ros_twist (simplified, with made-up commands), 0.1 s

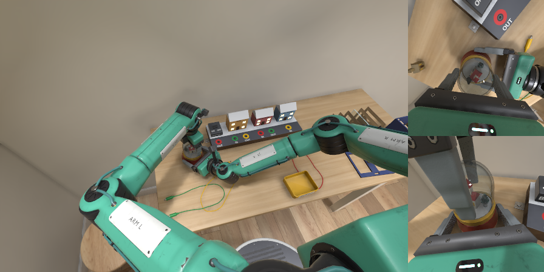R 614 256 22, 78 50 -38, 54 -84 0, 96. L 620 259 81, 0 0 -100, -90 -43 0, 80. Base. Camera 135 318 817, 58 -14 -81, -25 -97 -1

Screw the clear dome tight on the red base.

right_twist: {linear: {x: 0.000, y: 0.000, z: 0.000}, angular: {x: 0.00, y: 0.00, z: 0.00}}
right_gripper: {position: 0.086}
left_twist: {linear: {x: 0.000, y: 0.000, z: 0.000}, angular: {x: 0.00, y: 0.01, z: -1.14}}
left_gripper: {position: 0.070}
cmd_vel: {linear: {x: 0.000, y: 0.000}, angular: {z: 0.00}}
